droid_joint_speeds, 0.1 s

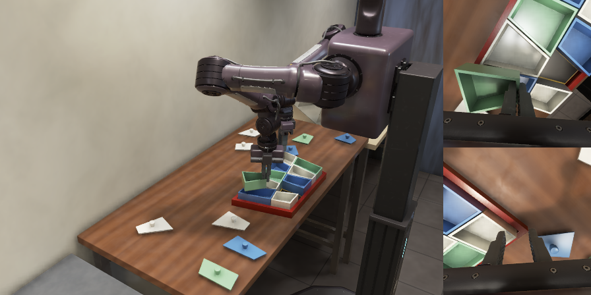R joints 83 46 -113 111 -64 -15 -72, 386 -184 930, 0 1 -100, 69 -72 0, 36. L joints 95 27 -126 124 -59 -15 -59, 304 107 951, 0 0 -100, -87 -50 0, 3. Torso joints 871. Base. Camera -284 1243 1739, 50 -73 -46, -83 -56 -1

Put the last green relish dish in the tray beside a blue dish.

[-0.04, 0.54, 0.02, -0.10, 0.01, 0.06, 0.31, 0.68, -0.22, -0.74, 0.10, 0.29, -0.17, -0.31, 0.02, 1.00, -0.003, 0.000, 0.000, 0.00]
